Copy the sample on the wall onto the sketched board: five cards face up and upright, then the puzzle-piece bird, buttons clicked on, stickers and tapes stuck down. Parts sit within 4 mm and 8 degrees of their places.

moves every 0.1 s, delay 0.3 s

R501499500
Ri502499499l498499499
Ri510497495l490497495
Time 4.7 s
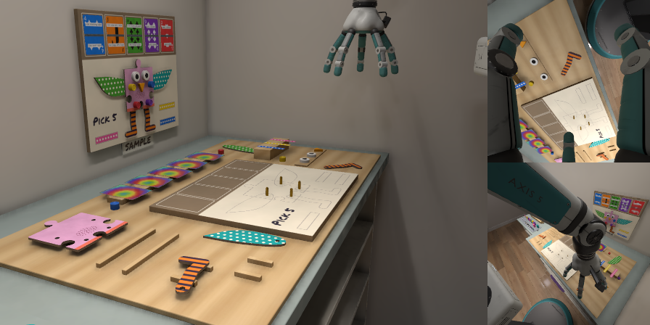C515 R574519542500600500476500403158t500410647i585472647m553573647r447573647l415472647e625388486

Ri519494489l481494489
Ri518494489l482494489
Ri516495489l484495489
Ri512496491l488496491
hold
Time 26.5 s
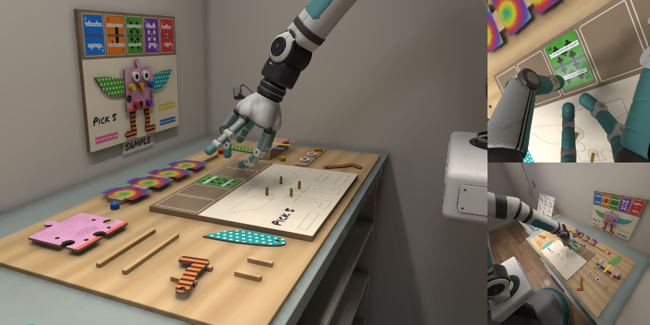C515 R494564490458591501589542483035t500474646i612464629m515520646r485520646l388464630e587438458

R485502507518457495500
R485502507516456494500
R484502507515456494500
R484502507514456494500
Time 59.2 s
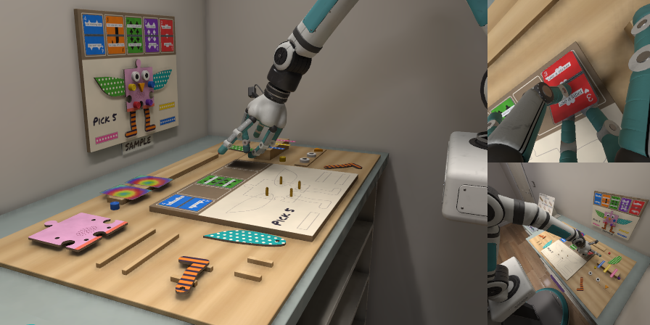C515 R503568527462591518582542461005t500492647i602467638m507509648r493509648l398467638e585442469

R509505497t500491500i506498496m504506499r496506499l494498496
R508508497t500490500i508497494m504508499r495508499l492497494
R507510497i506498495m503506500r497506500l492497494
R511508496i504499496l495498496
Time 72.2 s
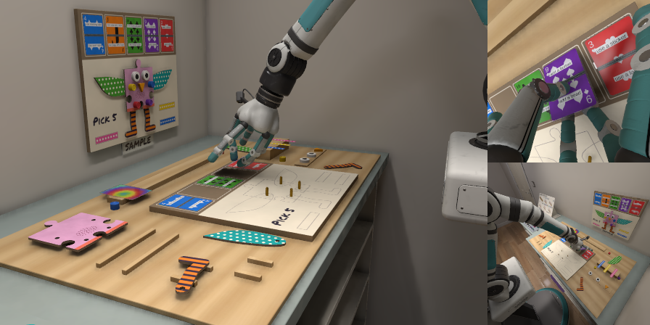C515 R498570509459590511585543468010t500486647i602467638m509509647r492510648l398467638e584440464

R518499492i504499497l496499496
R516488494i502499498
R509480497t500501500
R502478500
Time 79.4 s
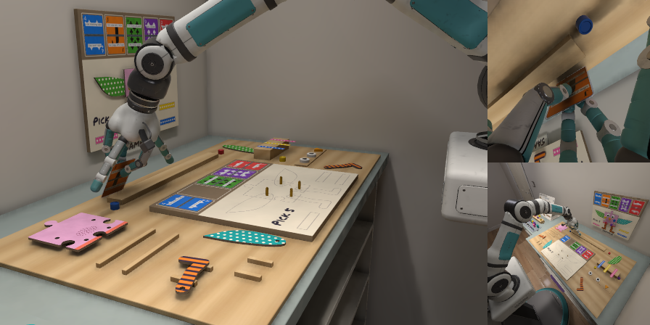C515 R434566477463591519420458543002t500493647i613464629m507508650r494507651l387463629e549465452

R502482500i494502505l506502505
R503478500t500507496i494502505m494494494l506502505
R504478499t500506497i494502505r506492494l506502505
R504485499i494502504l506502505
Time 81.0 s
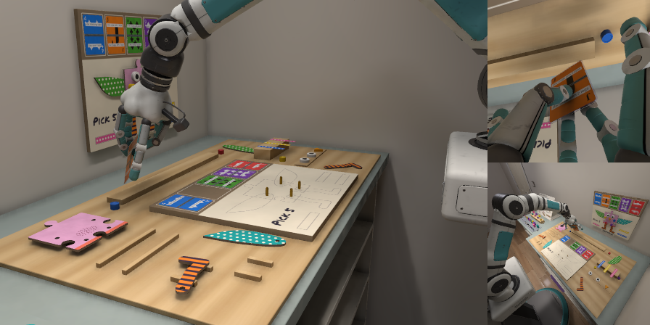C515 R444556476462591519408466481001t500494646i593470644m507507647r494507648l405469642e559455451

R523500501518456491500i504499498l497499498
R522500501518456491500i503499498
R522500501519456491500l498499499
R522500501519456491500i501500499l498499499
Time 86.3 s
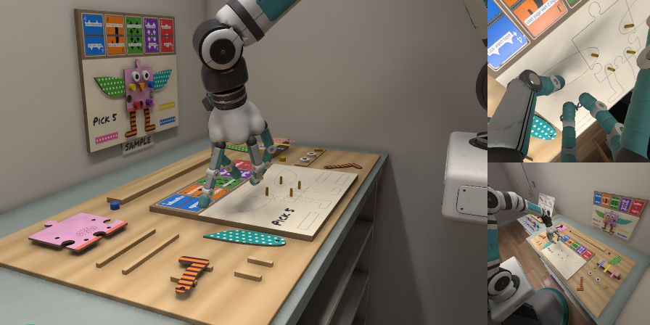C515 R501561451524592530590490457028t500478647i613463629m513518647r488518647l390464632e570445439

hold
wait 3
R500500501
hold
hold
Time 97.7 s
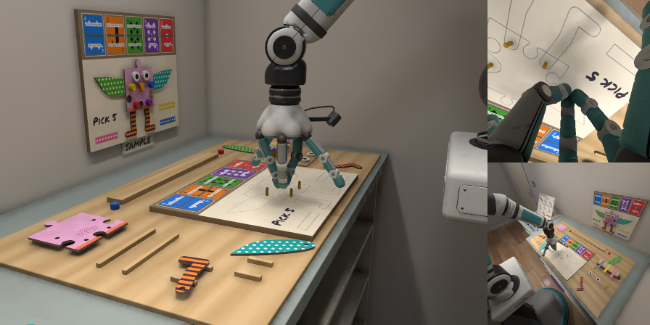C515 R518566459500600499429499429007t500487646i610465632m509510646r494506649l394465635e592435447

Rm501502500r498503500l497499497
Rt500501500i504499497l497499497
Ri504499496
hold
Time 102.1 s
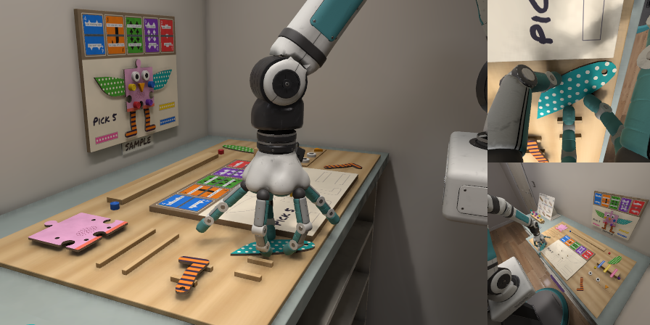C515 R511578415500600500516500401040t500473646i611464631m517524646r483523647l389464631e579441432

Ri494502504l506502505
R501498501i494502504l506502504
R501490501i495502504l504501502
R501483501
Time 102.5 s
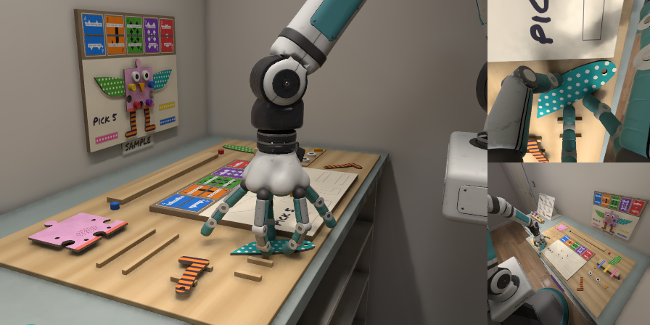C515 R511578415500600500516500401038t500474646i604466636m515523646r484523647l396466637e579441432

R502480502i497501502l501501501
R502480504500502500500
R502483508500505500500
R503487516500510500500
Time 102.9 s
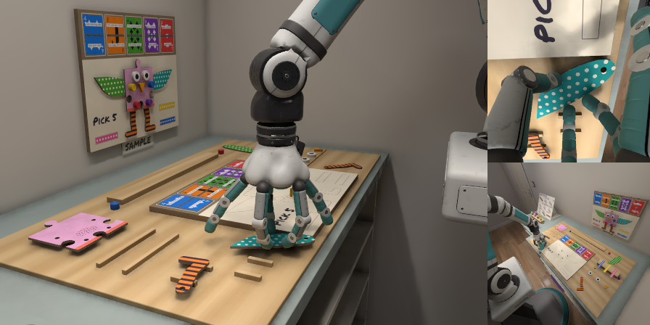C515 R511573415500600500516500401037t500473647i599468640m515522646r485522646l401468640e583439433

R505492531500520500500
R507495545500529500500
R508498553500534500500
R509499556500536499500
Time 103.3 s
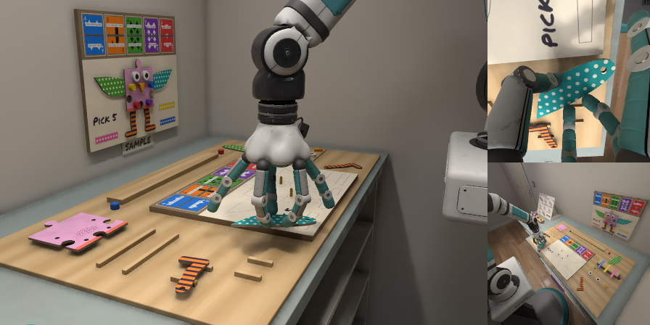C515 R512566420500600500503500400037t500473647i597469641m515522646r485522646l402469641e588436437

R509499556500536499500
R508499556501536500500
R509500556501537500500
R509500556501537500500
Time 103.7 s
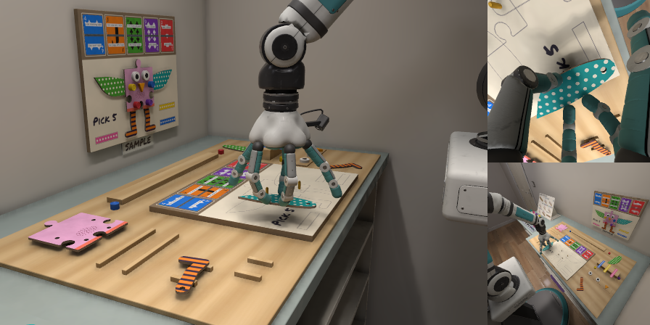C515 R515566444500600499453499412037t500473647i597469641m515522646r485522646l402469641e591435444

R509500557501536500500
R508499557501536500500
R508499556501536500500
R509500554501535499500
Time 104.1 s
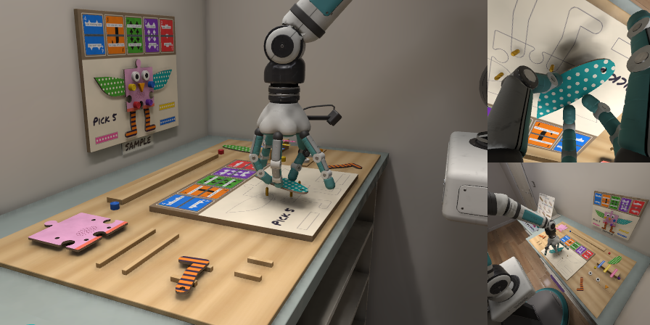C515 R519566468500600499413499451037t500473647i597469641m515522646r485522646l402469641e592435451

R508500550501532499500
R506501541501527500500
R504507525501516500500
R503510511501507500500
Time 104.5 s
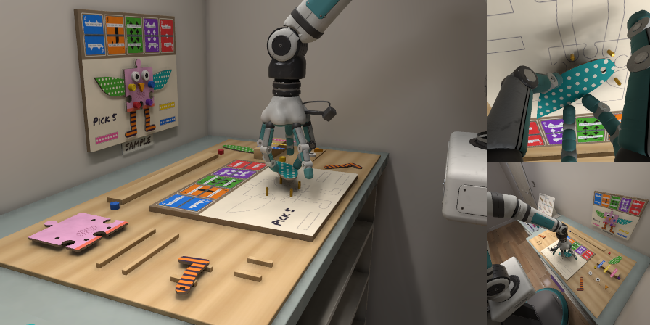C515 R522566493500600499400500504037t500473647i597469641m515522646r485522646l402469641e590437459

R502506503
R501501500
hold
hold
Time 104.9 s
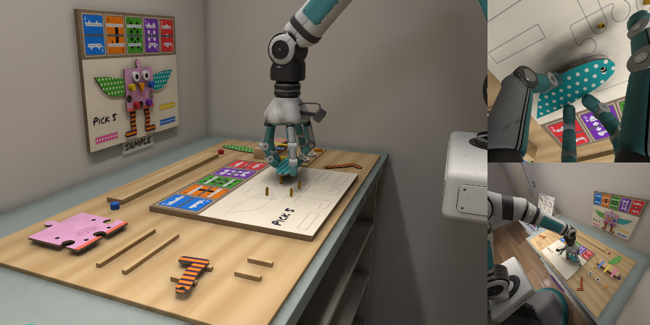C515 R524569503500600500403500526037t500473647i597469641m515522646r485522646l402469641e588439462

hold
hold
R501499499
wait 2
R499501500500501501500
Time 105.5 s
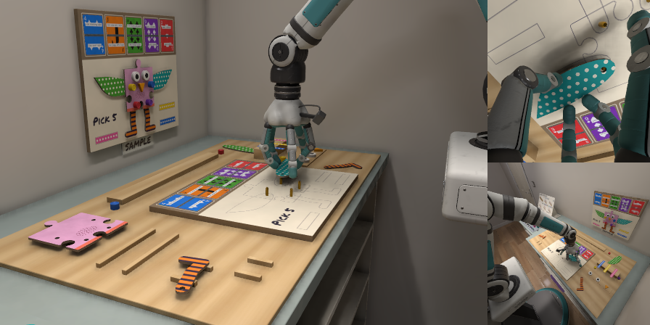C515 R524569502500600500403500525037t500473647i597469641m515522646r485522646l402469641e588439462

R498504500
R499508501
R500510501
R501509500
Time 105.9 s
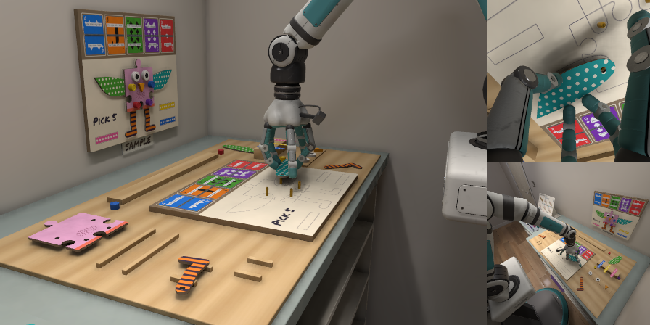C515 R523570502500600500403500526037t500473647i597469641m515522646r485522646l402469641e587439462

R501507500
hold
hold
hold
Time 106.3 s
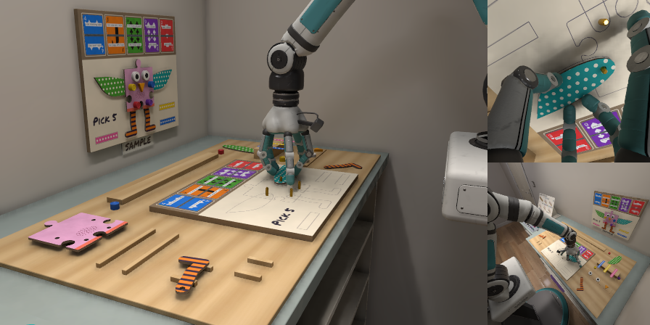C515 R523574502500600500404500526037t500473647i597469641m515522646r485522646l402469641e584440464

Rt500503499i502499499m500498499r500497499l499499499
Rt500499499i508497495m502501499r498500499l493497495
Rt500495500i513496490m504504500r496504500l488496491
Rt500493500i512496491m504505500r495505500l488496490
R502500500t500493501i509497493m503504501l491497493
Rt500493502
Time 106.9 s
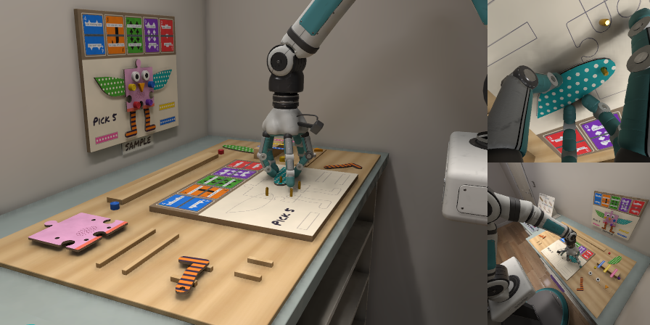C515 R522575502500600500404500526038t500473646i602467638m516522646r484522646l398467638e584440464

Rt500497501
R501499500t500500501
Rt500501500
hold
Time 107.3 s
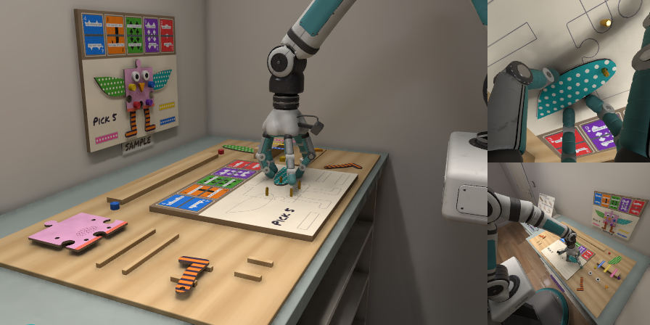C515 R523575502500600500404500526051t500465647i612464630m519526646r480527646l387463629e584440464

Rt500501499
R501495500
R501486500
R501480500
R501481500
R501487500
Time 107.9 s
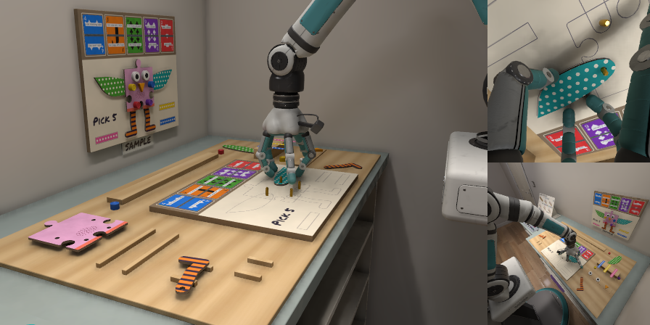C515 R523572502500600500404500526051t500467646i611464631m519527647r480527646l387463629e586439463

R501493501
hold
hold
hold
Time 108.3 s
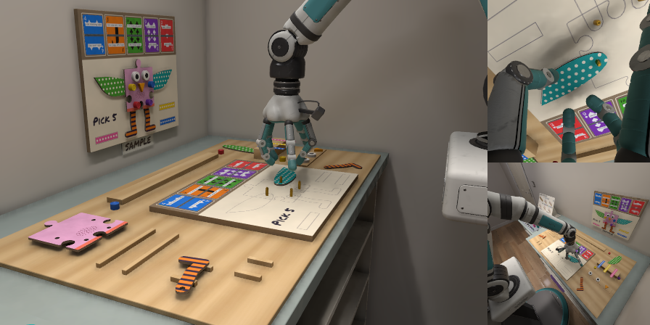C515 R523567502500600500404500526051t500467646i611464631m519527647r480527646l387463629e589438461

Rt500497501m502503501r498502501
Rt500484505m510514504r491513504
Rt500464505m522530505r479529505
Rt500456501m528538500r472539500
Rt500463496m524533496r476533496
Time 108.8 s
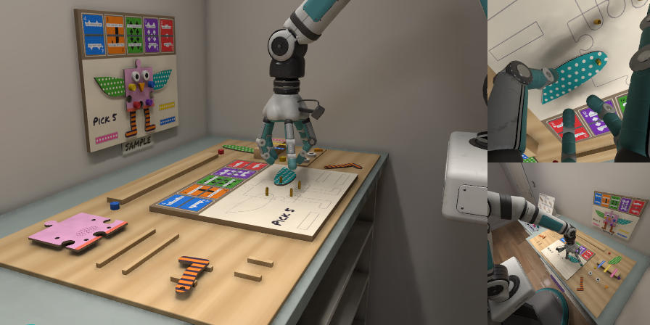C515 R523567502500600500404500526060t500462648i611464631m522531648r478531648l387463629e589438461

Rt500477495
hold
hold
Rm501501499
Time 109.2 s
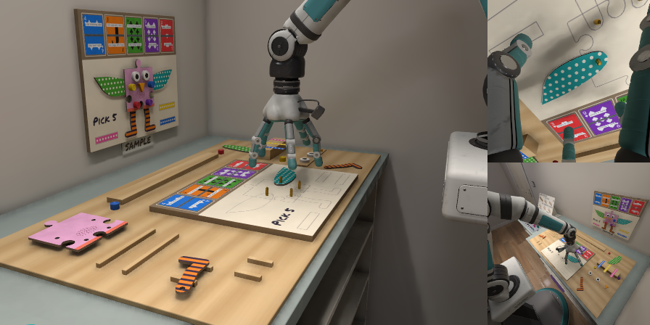C515 R523567502500600500404500526156t500414648i611464631m551570648r449570648l387463629e589438461

hold
R503499502500497500500t500508500m498497500r502498500
R508498505500490500500t500512500m496495500r504495500
R515498511500479500500t500511500m494492500r505492500
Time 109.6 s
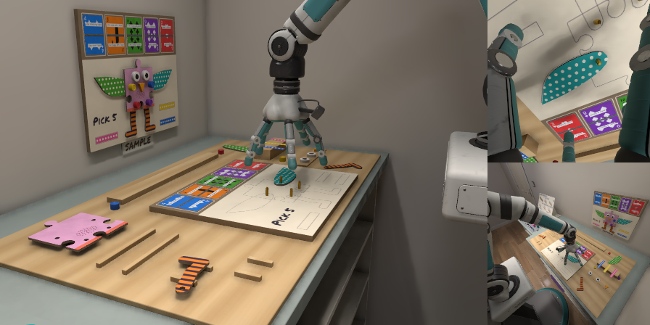C515 R523567502500600500404500526158t500410647i611464631m553573647r447572647l387463629e589438461

R522499517500467500500t500508499m494492499r506492499
R526499521500460500500t500506499m494492499r506492499
R527499522500458500500t500505500m494492500r506492500
R527500521500458500500t500504500m494492500r506492500
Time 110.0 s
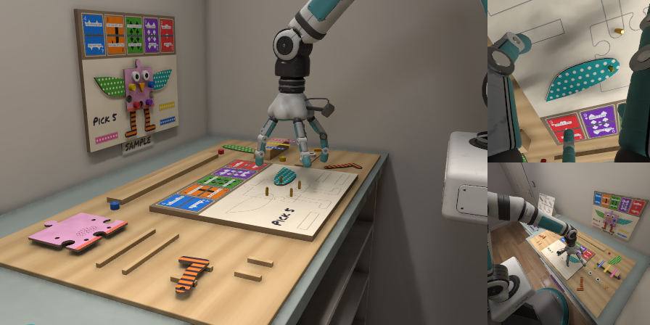C515 R529566507500600500400500495141t500423647i611464631m546564647r453564647l387463629e591437462

R527500521500458500500t500505500m494491500r506491500
R527499521501458500500t500507500m493491500r507491500
R527499521501458500500t500507500m493490500r507491500
R527499520500457500500t500508500m493490500r507490500
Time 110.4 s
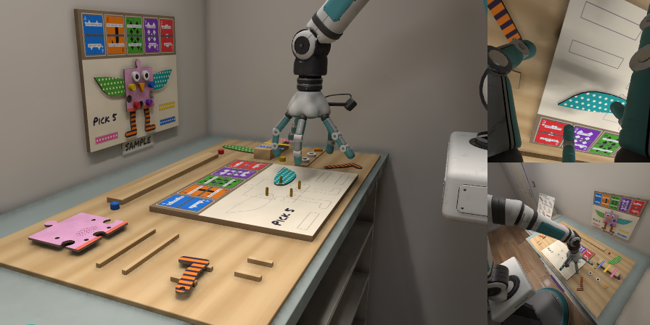C515 R540566517499600499423499436120t500430647i611464631m539554647r461554647l387463629e596436464

R527499521500457500500t500507500m493490500r507490500
R527500521501458500500t500508500m493491500r507490500
R525502519501462500500t500508500m493491497r507490497
R521506515501469500500t500509500m493490492r507490493
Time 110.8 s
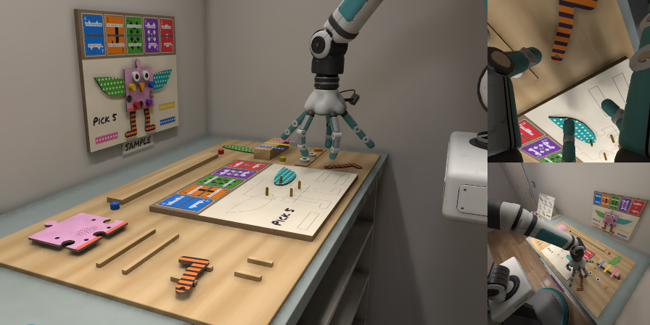C515 R552566526499600499478499402095t500439647i611464631m531543647r469543647l387463629e600436467

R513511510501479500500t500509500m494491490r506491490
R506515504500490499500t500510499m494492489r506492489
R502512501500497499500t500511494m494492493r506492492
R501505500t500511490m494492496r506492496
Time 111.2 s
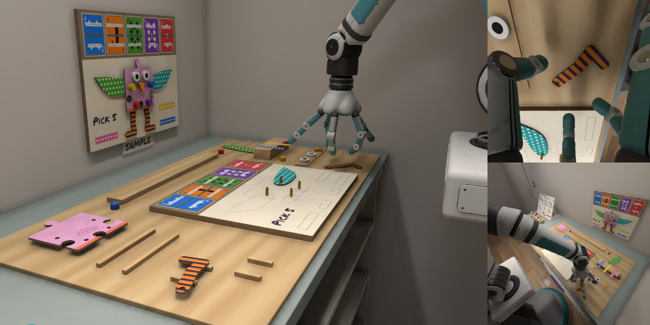C515 R560569533499600500525500403067t500450647i611464631m522530640r478530640l387463629e601437470

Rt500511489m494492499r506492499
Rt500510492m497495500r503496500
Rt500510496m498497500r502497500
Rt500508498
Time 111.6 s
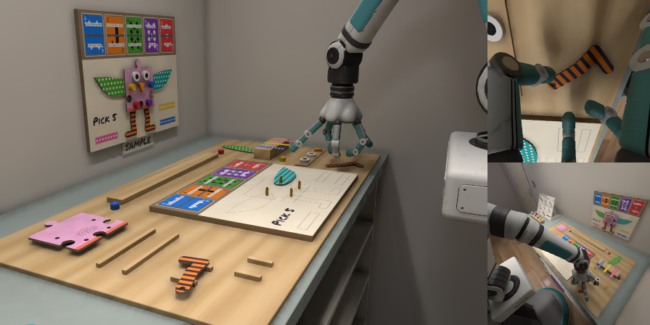C515 R561573533500600500527500404042t500464637i611464631m515521633r485521633l387463629e600438473

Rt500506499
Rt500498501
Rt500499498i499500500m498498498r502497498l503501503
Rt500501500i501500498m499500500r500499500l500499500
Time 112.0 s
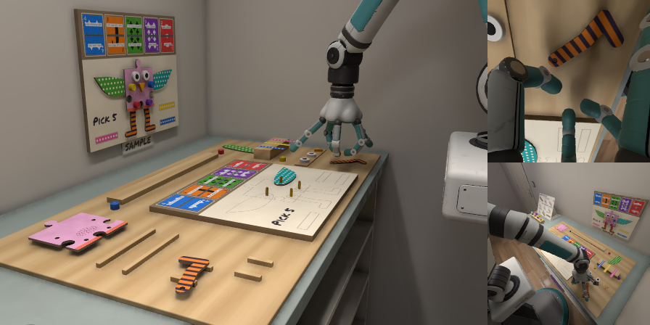C515 R561573533500600500527500404031t500475633i611464631m513518633r487518633l387463629e600438473

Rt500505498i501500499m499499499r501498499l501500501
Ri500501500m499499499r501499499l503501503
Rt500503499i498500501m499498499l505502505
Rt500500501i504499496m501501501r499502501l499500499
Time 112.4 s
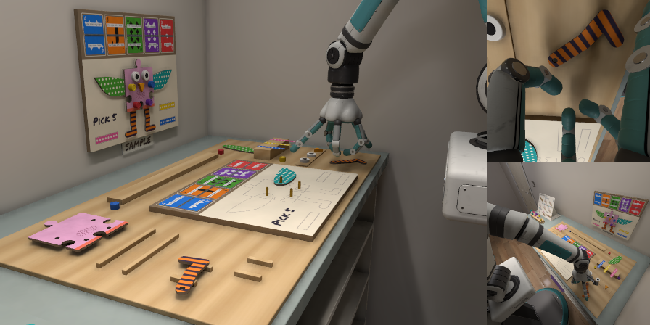C515 R561573533500600500527500404028t500476632i609465633m512517632r488517632l388463630e600438473

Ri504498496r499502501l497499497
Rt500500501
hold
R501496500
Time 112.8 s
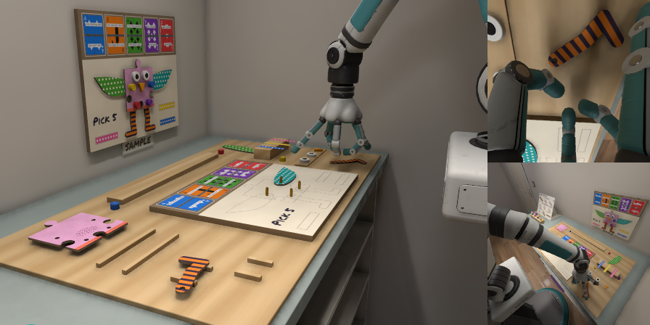C515 R561573533500600500527500404027t500478632i606466635m512517632r488517632l389464631e600438473

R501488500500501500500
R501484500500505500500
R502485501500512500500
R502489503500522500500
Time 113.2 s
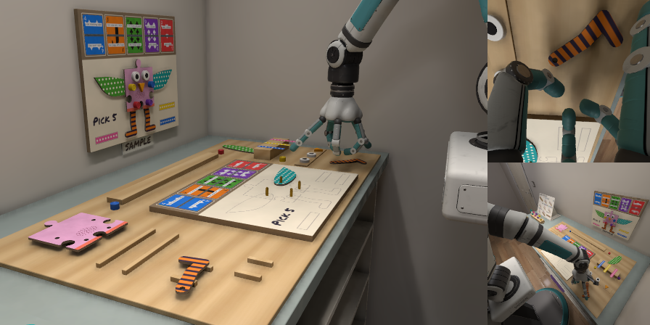C515 R561570533500600500527500404028t500478632i606465635m513518633r487518632l388463629e600437471

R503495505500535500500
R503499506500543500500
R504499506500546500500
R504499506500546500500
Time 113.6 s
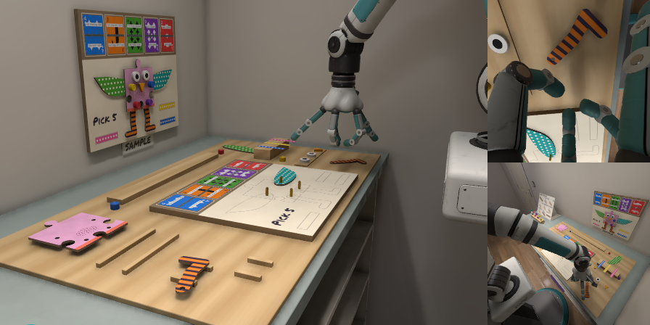C515 R562566534500600500493500400028t500478632i606465635m513518633r487518632l387463629e602436469

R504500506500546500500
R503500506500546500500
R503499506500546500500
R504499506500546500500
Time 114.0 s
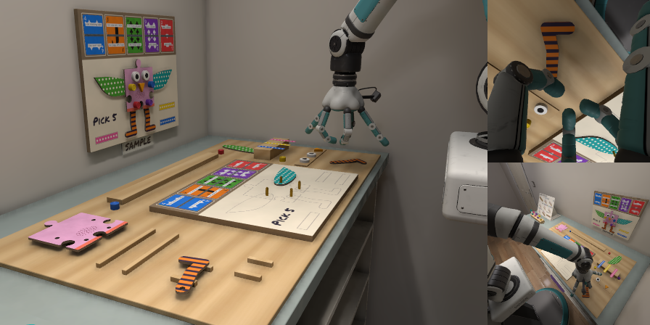C515 R563566537500600500430500429028t500478632i606465635m513518633r487518632l387463629e602437471

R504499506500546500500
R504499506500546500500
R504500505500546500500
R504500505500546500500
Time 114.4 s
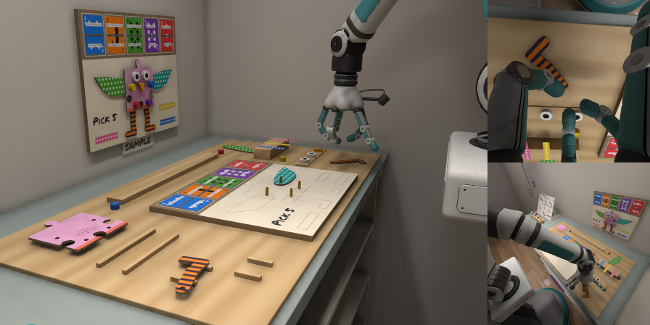C515 R564566540499600500400499492028t500478632i606465635m513518633r487518632l387463629e602437472

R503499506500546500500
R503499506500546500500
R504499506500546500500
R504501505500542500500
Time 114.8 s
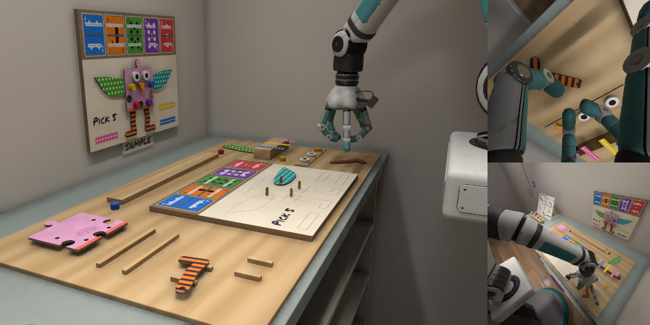C515 R565566543499600500419500559028t500478632i606465635m513518633r487518632l387463629e602438474

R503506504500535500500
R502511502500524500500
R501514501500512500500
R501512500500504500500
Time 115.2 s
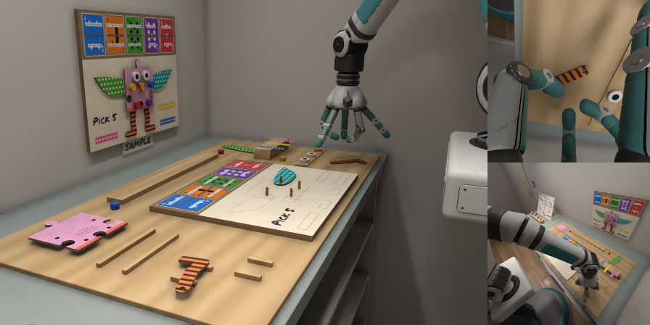C515 R567567545500600500470500595028t500478632i606465635m513518633r487518632l387463629e602439476

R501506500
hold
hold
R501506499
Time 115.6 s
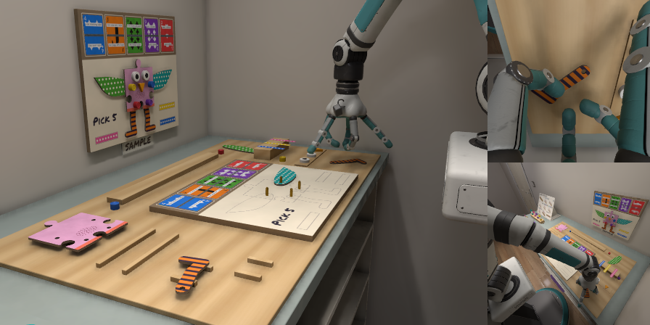C515 R567572546500600500481500598028t500478632i606465635m513518633r487518632l387463629e601440479

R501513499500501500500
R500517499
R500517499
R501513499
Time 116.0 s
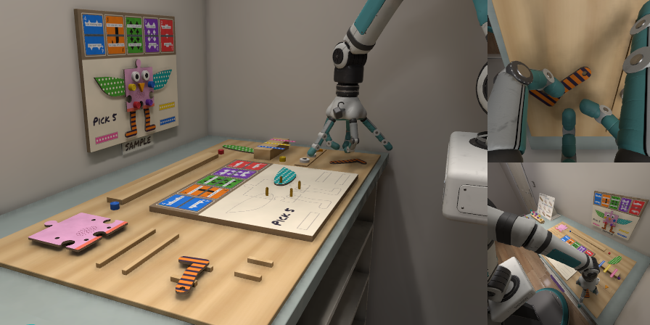C515 R567575546500600500481500598028t500478632i606465635m513518633r487518632l387463629e600441481

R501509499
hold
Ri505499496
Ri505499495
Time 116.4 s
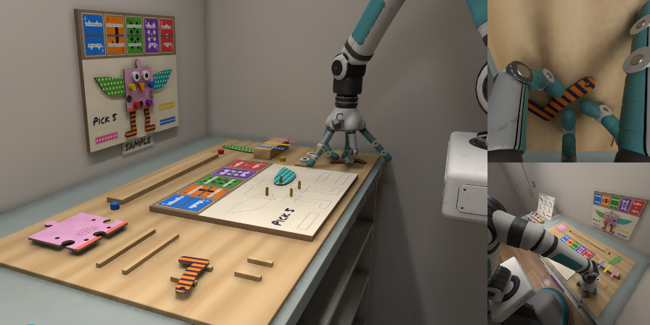C515 R567582546500600500482500598028t500478632i606465635m513518633r487518632l387463629e598444484

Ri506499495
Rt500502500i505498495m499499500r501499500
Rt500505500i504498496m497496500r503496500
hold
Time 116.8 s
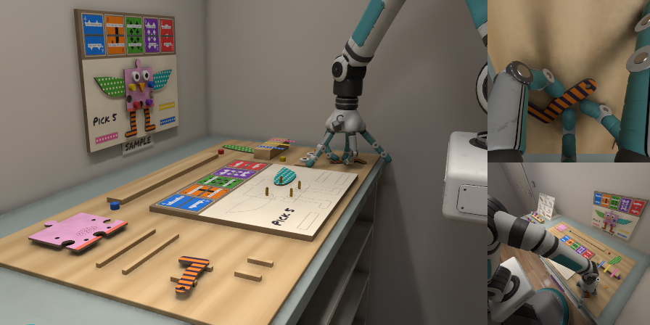C515 R567582546500600500482500598028t500478632i609465633m513518633r487518632l387463629e598444484

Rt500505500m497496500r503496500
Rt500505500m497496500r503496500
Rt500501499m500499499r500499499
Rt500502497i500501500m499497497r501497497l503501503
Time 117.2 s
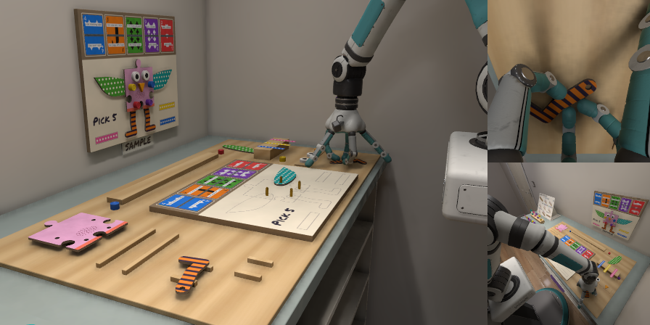C515 R567582546500600500482500598019t500483633i611464631m510515633r490515633l387463629e598444484

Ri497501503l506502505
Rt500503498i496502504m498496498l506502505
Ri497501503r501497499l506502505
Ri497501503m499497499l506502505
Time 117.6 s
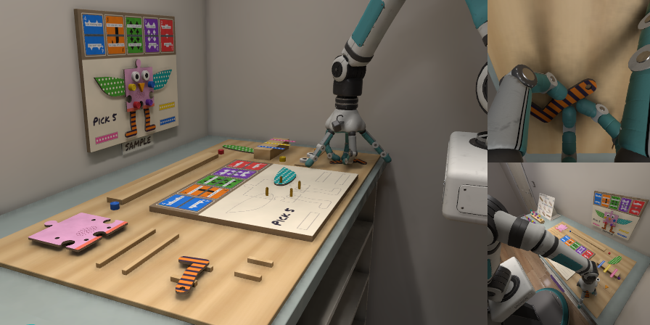C515 R567582546500600500482500598018t500483632i609465633m510514632r490514632l390464632e598444484

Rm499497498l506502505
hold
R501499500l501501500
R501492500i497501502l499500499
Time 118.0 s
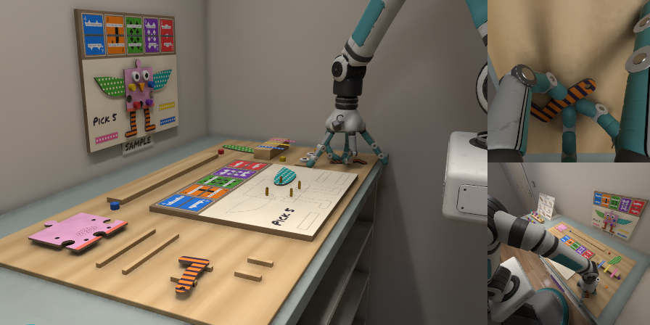C515 R567582546500600500482500598018t500483632i607466635m509514633r491514633l397466638e598444484

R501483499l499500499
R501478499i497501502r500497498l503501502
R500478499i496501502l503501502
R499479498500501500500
